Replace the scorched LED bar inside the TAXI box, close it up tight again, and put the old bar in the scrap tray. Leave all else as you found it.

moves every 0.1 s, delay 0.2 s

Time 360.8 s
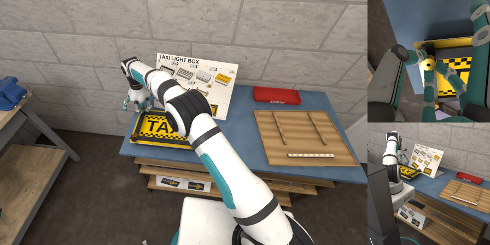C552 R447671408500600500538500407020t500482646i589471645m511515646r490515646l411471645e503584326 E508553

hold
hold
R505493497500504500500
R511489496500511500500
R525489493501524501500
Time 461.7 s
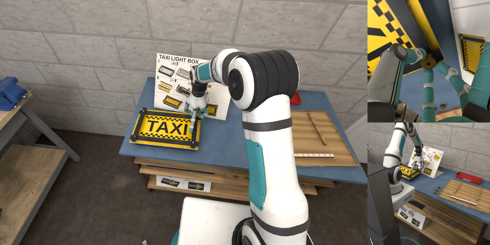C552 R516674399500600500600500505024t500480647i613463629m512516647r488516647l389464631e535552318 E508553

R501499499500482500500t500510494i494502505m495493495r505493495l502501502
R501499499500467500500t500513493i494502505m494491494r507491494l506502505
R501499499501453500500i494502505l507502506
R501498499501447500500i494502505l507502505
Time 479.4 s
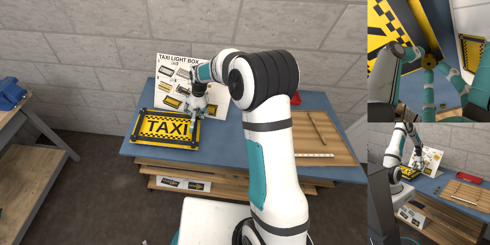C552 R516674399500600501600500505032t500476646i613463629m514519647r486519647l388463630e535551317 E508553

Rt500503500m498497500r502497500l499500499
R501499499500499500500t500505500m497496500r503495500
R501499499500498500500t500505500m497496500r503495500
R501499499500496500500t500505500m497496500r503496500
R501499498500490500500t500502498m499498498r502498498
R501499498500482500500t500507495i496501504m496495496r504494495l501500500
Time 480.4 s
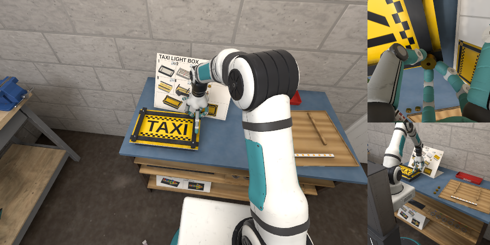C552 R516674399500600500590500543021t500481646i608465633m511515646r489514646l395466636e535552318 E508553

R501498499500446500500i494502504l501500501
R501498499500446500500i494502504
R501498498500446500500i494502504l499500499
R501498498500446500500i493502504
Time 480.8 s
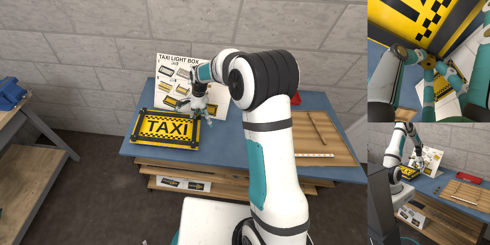C552 R516674399499600500532500595021t500481646i601467639m511515646r490515646l401468641e535551317 E508553

R501498499501445499500i493502504
R501498499501445499500
R501498498500446500500i495502502
R501498499500450500500
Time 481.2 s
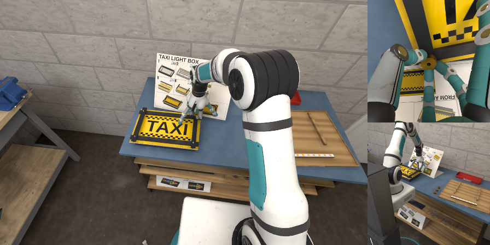C552 R516674399500600501454499589021t500482646i594469643m511515646r490515646l405469643e535551317 E508553

R501498499500468500500
hold
hold
hold
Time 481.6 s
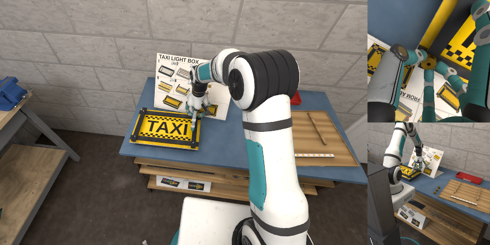C552 R516674399499600500413499549021t500482646i589471645m511515646r490515646l405469643e535552318 E508553

R501499499501502500500t500505497m497495497r503495497l498499499
R501499499500506500500t500499500m500499500r500499500l499500500
R501499499500523500500m500501500r500501500
R501499499500540500500m500501500r499501500
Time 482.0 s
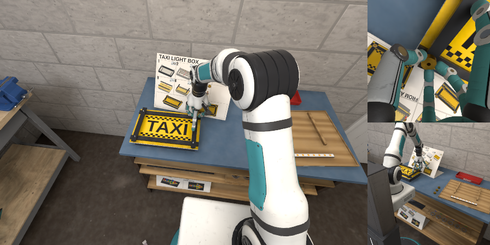C552 R516674399499600501414499551021t500481646i589471645m511515646r490515646l405469643e535552318 E508553

R501499498500548500500t500499500m500501500
R501499498500549501500i502499499m501502500r498501500l498499499
R501499499500549501500t500497500i504499498m501503500r498502500l496498497
R501499499500549500500t500499500
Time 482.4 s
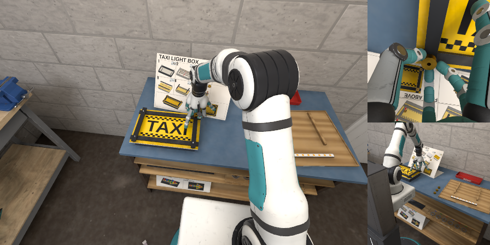C552 R516674399500600501455499590025t500480646i589471645m512517647r489517646l406470644e535551317 E508553

R501499499500549500500t500499500i508497496m501501500l493498495
R500499499500549501500t500499500i513495492r499501500l489497492
R501499499500549501500i514495490m501500500r499501500l489496492
R501498499500549501500t500499501i512496491l490497492
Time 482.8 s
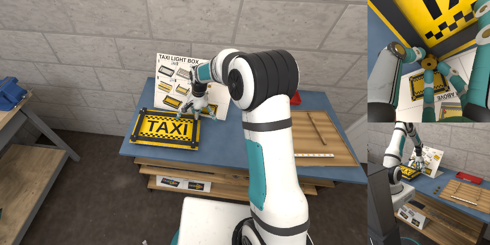C552 R516674399500600501526499596029t500478646i596469641m513519647r487518646l400468640e535551318 E508553

R501499499500549500500l494498494
R501499499500549500500i505499496
R500499499500549501500i503499497l497499497
R501498499500546501500l498499498
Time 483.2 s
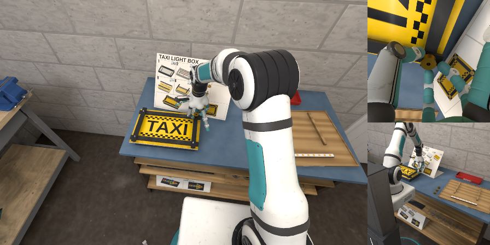C552 R516674399500600501584500555031t500477647i610464632m514519647r486519646l390465632e535552318 E508553

R501499498500529500500
Rl496499496
R500499499500501500500i501500500
hold
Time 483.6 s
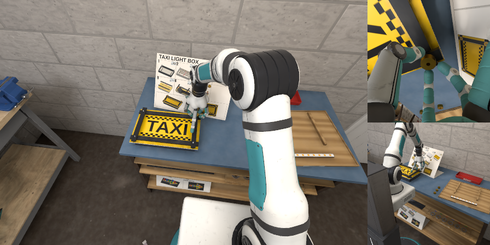C552 R516674399500600501600500505031t500477647i612463629m514519647r486519646l391465633e535551318 E508553

Rt500502500m499499500r501499500
Rt500506500m497496500r503496500
R501499499500499500500
R501499499500498500500t500505500m497496500r503496500
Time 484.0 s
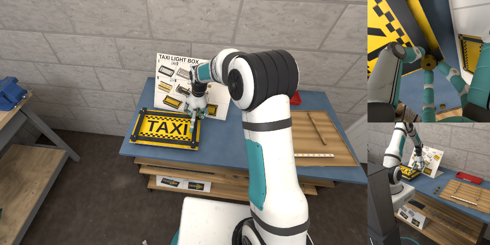C552 R516674399500600501600500505030t500478647i613463629m514519647r486519646l391465632e535552318 E508553

R501499499500496500500t500503498m499498499r501499499
R501499498500490500500t500508496i498501502m497495497r503495497l498499498
R501499498500482500500t500512493i495502505m494492494r506492494l502500501
R501499499500467500500i493502506l505501504
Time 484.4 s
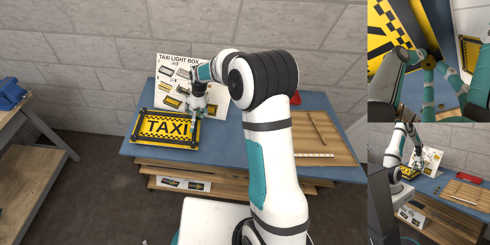C552 R516674399500600500600500509023t500481647i613463629m511516647r488516647l391465632e535552318 E508553

R501498499500453500500t500509495i493502506m496494496r505495496l506502504
R502498499501447500500t500510494i494502505m495494496r505494496l504501503
R502498499501446500500t500511494i494502505m495493496r506493496
R502498499500446500500t500513493m494492495r506492495
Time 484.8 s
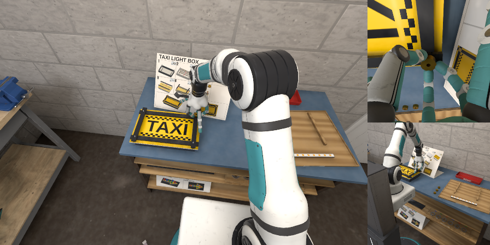C552 R516674399500600500580500560021t500482646i606466635m511515646r488516646l399467639e535552318 E508553

R501498499500446500500l499500499
R501498499501446500500i498500501r506492495
R501498499501445499500m493492495l499500499
R501498500501445499500
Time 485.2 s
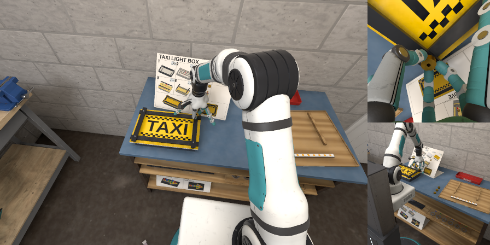C552 R516674399499600500513500599021t500483646i601467639m511515646r489515646l402468641e535551317 E508553

R501498500500446500500t500512494i497501502
R501498500500446500500
R501498500501449500500
R501498500501468500500
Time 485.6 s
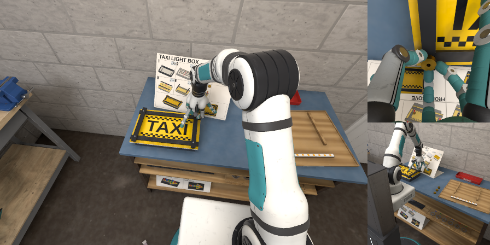C552 R516674399499600500438499578021t500482646i598468641m511515646r489515646l405469643e535552318 E508553

hold
R501498500500498500500
hold
hold
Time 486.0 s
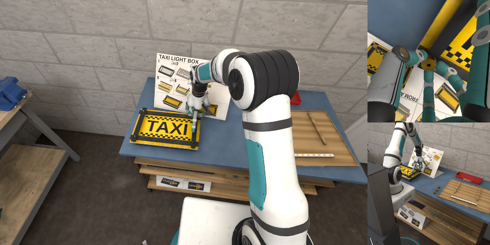C552 R516674399499600500413499549021t500483646i597468642m511515646r489515646l405469643e535552318 E508553

R501498500501503500500t500509495m495494496r505494496l496499498
R500498500501508500500t500503499m498498499r502498499l499500499
R500498500500524500500t500499500m500501500r499500500l501500500
R501498500500540500500r499500500
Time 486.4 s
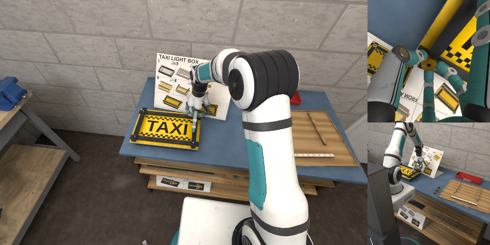C552 R516674399500600501414499550021t500482646i597468642m512515646r489516646l404469642e535551318 E508553

R501498499500548501500t500500499m500501500r499501500l503501502
R500499498500550501500t500500499r499501500l501501501
R500499499500550500500t500497499i503499498m502503499r498503500l499500500
R501499499500549500500t500496500l498499499
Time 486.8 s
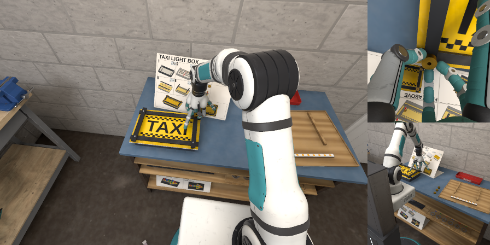C552 R516674399499600501455499589025t500480647i597468642m512517647r488516646l406469644e535551317 E508553

R501499499500549501500t500496500m501502500r499501500l497499498
R501499499500549501500t500499500i505499497l493498495
R501499499500549501500i509497493r500500501l490497493
R501499498500550500500l492497494
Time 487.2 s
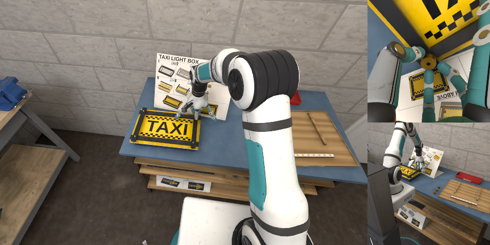C552 R516674399500600501527499596031t500476646i599467640m514519646r487518646l404469643e535551318 E508553

R501499498499550500500i507498494r499501500l489496491
R500499499500549501500i506498495
R501499499500549501500i505499496
R501498499500546500500i503499497
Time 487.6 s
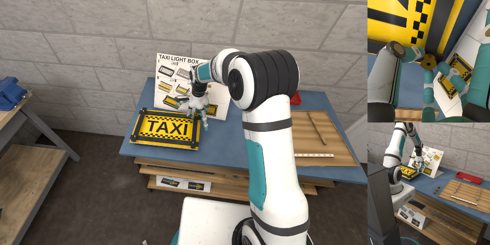C552 R516674399500600500584500554031t500476646i608465633m514519646r486519646l396466637e535552318 E508553

R501498499500529500500
Rl496499497
Ri503499497
R501499499500500500500i503499497l496499497
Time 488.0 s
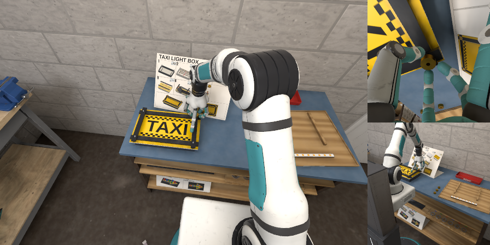C552 R516674399500600500600500504032t500476646i610464632m514519646r486519646l393465634e535551318 E508553

Ri504499496l497499497
hold
Rt500501500i502499498m500499500l498499498
Rt500504500m498497500r502497500
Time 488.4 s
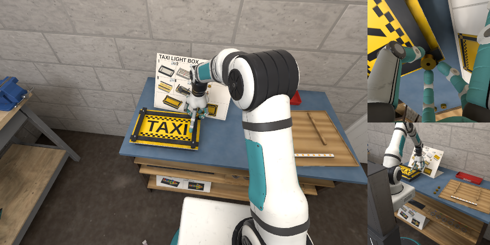C552 R516674399500600500600500503032t500476646i611464631m514519646r486519646l390464632e535552318 E508553

R501499499500499500500t500504500
R501499499500498500500t500504500m497497500r502497500
R501499499500496500500t500504500m497497500r503497500
R501499499500490500500t500499500m498497500r503497500
R501499499501482500500t500501500m500499500r501500500
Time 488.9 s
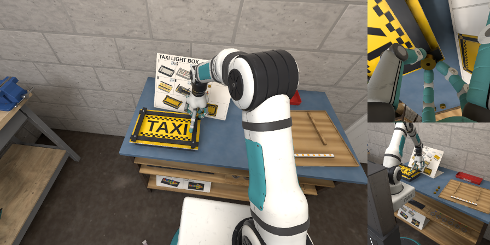C552 R516674399500600500600500505024t500480647i611464631m511516646r488517646l388463630e535552318 E508553

R501499498501468500500t500507497i500500499m498496498r503497498l501500501
R500499498500455500500t500512494i497501502m496493495r505493495l504501503
R500499499500449500500t500514492i495502505m494491494r506491494l507502506
R501499499500448500500t500512493i495502504m494490494l506502505
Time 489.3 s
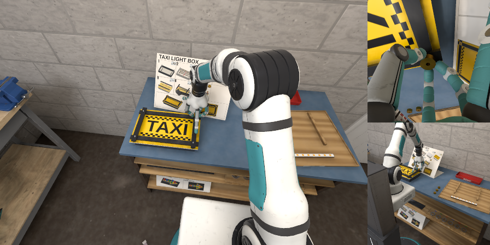C552 R516674399500600501591500541022t500481647i610464632m511515647r489516646l388463630e535551318 E508553

R501498499500448500500t500512494i496501503l506502505
R501498499501448500500i496501503l506502505
R501498499501449500500i495502504l506502504
R501498499500449499500
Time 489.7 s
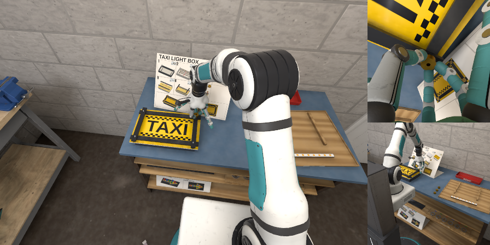C552 R516674399499600500537500593020t500482646i603466638m510515646r489515646l396466637e535551317 E508553

R501498499500448499500i499501501l503501502
R501498499501448500500t500513493m495490494l505502503
R501498499501448500500
R501498500500448500500
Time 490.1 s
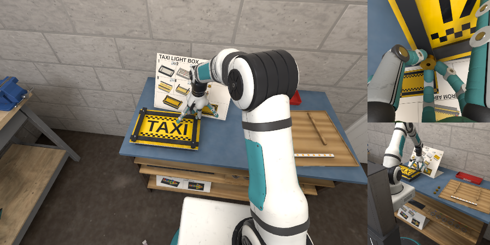C552 R516674399500600500463500593020t500482646i599468640m510515646r489515646l401468640e535551317 E508553

R501498500500458500500m495489494l503501502
R501498500501478500500
hold
hold
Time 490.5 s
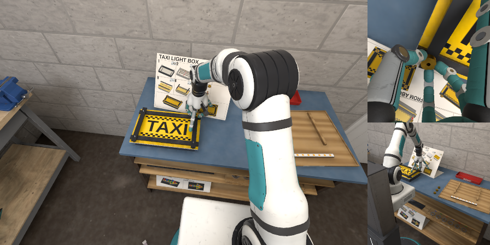C552 R516674399499600500414499551020t500482646i600468640m510515646r490515646l406469643e535551318 E508553

R501499499500502500500t500510495m496492496r503493497l500500499
R501499499500507500500t500504498m498497498r501497499l499500500
R501499499500523500500t500499500m500501500r500501500l499500500
R501499499500540500500
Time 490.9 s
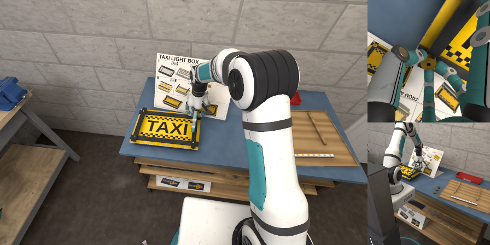C552 R516674399500600500414499550021t500482646i600468640m511515646r489515646l408470644e535552318 E508553

R501499499500548501500t500499500m500501500r499500500
R500499499500549501500r499500500
R501499499500549500500t500498499m501502499r498502499
R501499499500549500500t500497499
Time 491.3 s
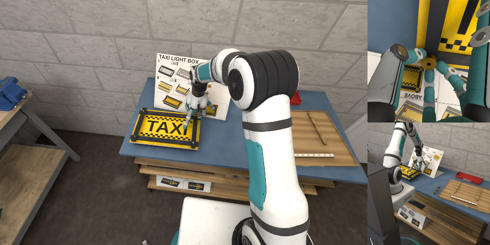C552 R516674399499600501455499589024t500480647i600468640m512516647r489516646l406470644e535551318 E508553

R501499498500549501500r498502500
R501499498500549501500i504499497m501502500l495498497
R501499499500550500500i506498495m501501501l493498495
R500499499500550500500t500500501i505498496m501501501r499501501l487496491
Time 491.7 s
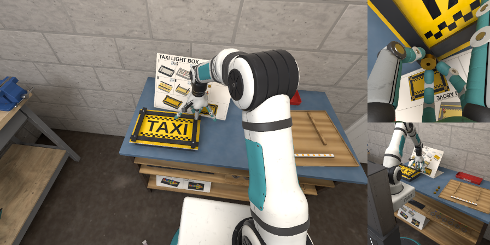C552 R516674399499600501526499597029t500477646i600468640m513518646r487518645l406470644e535551317 E508553

R500499499500549501500i509496492
R501499499500549501500i509496492l491497493
R501499499500549501500i507498494
R501499499500545500500i504499497l496498497
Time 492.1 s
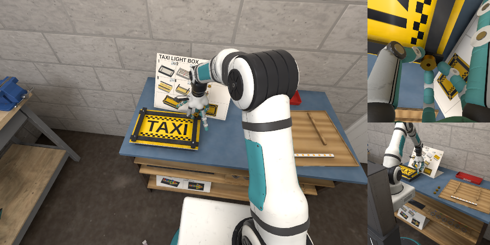C552 R516674399500600501584500554031t500477647i604466637m514519647r486519646l396467637e535551318 E508553

R501499498500529500500t500499500i504499497l496499497
Rl496499496
Ri504499496l495498495
Rl496499496
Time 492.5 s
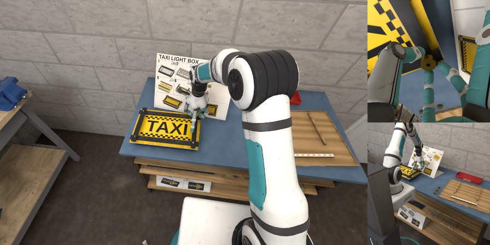C552 R516674399500600501600500504031t500476647i609465633m514519647r486519646l391465633e535551317 E508553

Rt500502500i504499496m499499500r500499500
Rt500506500m497496500r502496500l496499496
R501498499500499500500
R501498499500498500500t500506500m497496500r503496500
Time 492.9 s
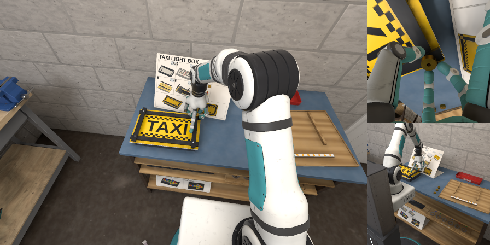C552 R516674399500600501600500505029t500478647i609465633m513518647r487518646l391465633e535551317 E508553

R501499499500496500500t500501499m500499499r503496500
R501499499500490500500t500505497i503499497m498496497r502498498l497499497
R501499499500482500500t500509495i500499500m495493496r504495496l500499500
R501499499500467500500t500510495i496501503m495493496l504501503
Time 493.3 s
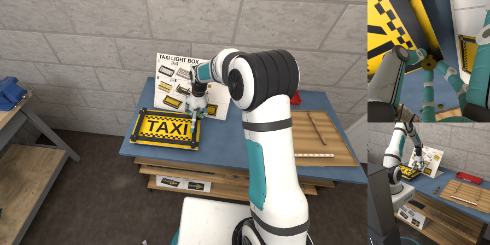C552 R516674399500600501599500512023t500481647i609465633m512516646r488515647l391465633e535551318 E508553

R501499499500453500500i494502505l506502504
R501498499500447500500t500510495i494502505r505495496l506502505
R501498499501446500500t500511494i494502505m495492496r506494496l506502504
R501498499501446500500t500512493i496501503m494491495r507493495l506502504
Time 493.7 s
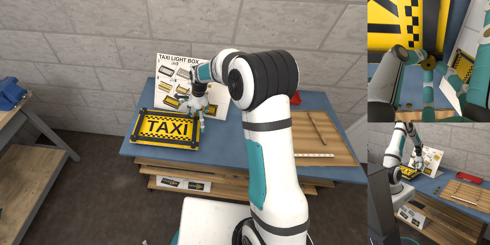C552 R516674399500600500574500567022t500482646i604466637m511515646r488515646l396466637e535552318 E508553

R501498499500446500500t500513493
R501498499500445500500l506502503
R501498500501445500500r507492495l506502503
R501498500501446499500l506502503
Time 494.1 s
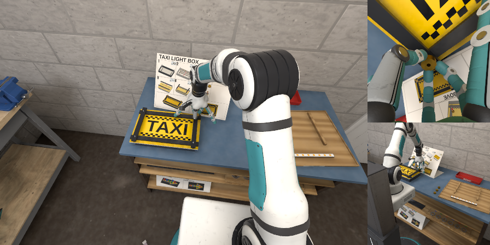C552 R516674399499600500503500600021t500482646i600467640m511515646r488515646l403469641e535551318 E508553

R501498500501446499500l505502503
R501498499500446500500
R501498499500449500500
R501498500500468500500
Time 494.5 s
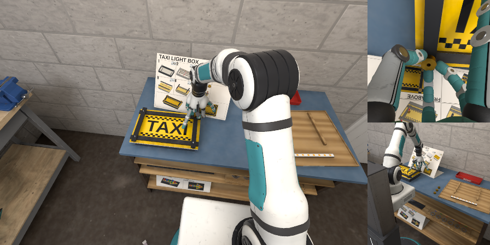C552 R516674399499600500430499571021t500482646i600467640m511515646r488515646l409471645e535551318 E508553

R500498499501488500500
hold
hold
R501498500500502500500t500509495m494494496r506494496
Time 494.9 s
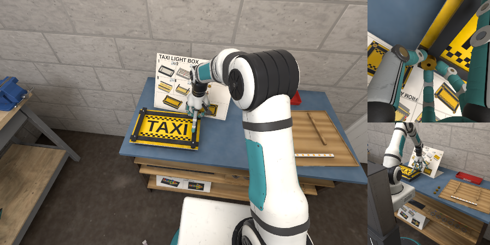C552 R516674399499600501412499548021t500482646i600467640m511515646r489515646l410471645e535551317 E508553

R501498500500507500500t500503499m498498499r502498499
R501498500500523500500t500499500m500501500r499500500
R501498500500540500500r499500500
R501499499500548500500m500501500r499501500
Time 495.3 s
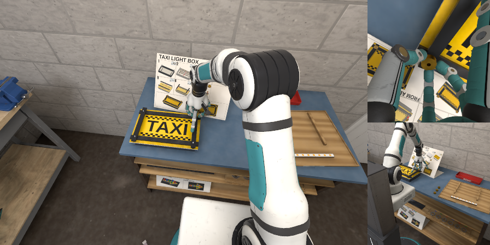C552 R516674399500600501421499561023t500481647i600467640m512515647r489515646l410471645e535551318 E508553

R500499498500549501500t500500499r499502500
R500499498500549501500t500498499m502502499r498503500
R501499499500550501500t500498499
R501499499499550500500t500498500m501502500r499501500
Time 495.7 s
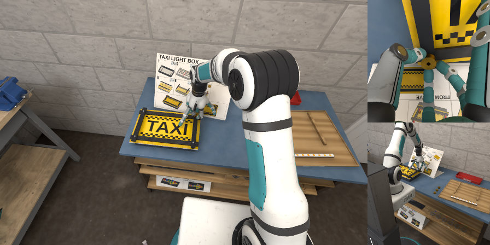C552 R516673399499600501481499598026t500479646i600467640m513517646r487517646l410471645e535551317 E508553

R501499499499549500500i502500499l497499499
R501499499500549500500i506498495r500501500l487496492
R501499499500549501500t500499500i505498496m500501500l487495492
R501499498500549501500i510497492l488496492
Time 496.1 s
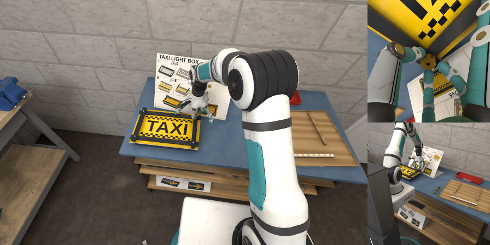C552 R516674399500600500552500586030t500477646i601467639m514519646r486518646l406470643e535552318 E508553

R501499499500549500500l488496491
R501499499500549500500l491497492
R501499499500546500500l494498494
R501499498500529500500i503499497l497499497
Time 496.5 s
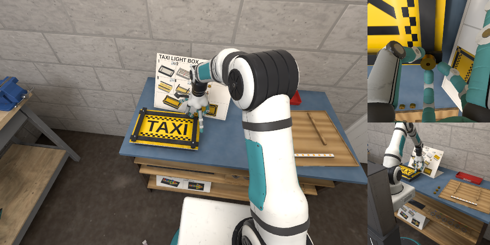C552 R516674399500600500596500530031t500476646i610465632m514519646r487519646l390464632e535552318 E508553

Rl498499498
Ri503499497
R501499499501500500500l496499496
hold
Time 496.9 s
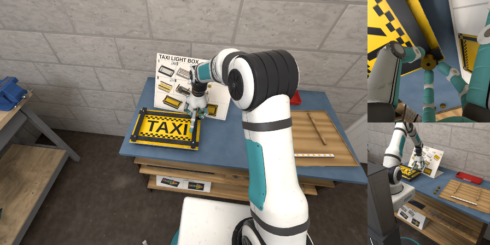C552 R516674399500600500600500504031t500476646i611464631m514519646r487519646l391464632e535552318 E508553

hold
Rt500501500i502499498m500499500l497499497
R500498499500499500500t500504500m498496500r502497500
R500498499500498500500
R501499499500496500500t500504500m497497500
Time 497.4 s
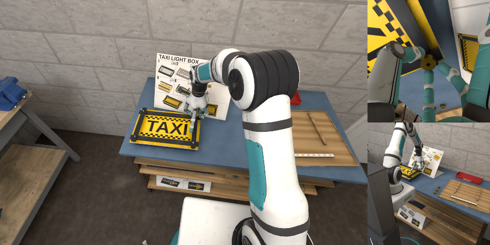C552 R516674399500600501600500504030t500477646i612464630m514519646r487519646l390465632e535551317 E508553

R501499499500490500500t500504500m497496500r502497500
R501499499500482500500t500501499m499499499r501499499
R501499499500467500500t500506496i498501502m497496497r504495497l499499499
R501499499500453500500t500511494i495502505m495492495r507492495l502501502
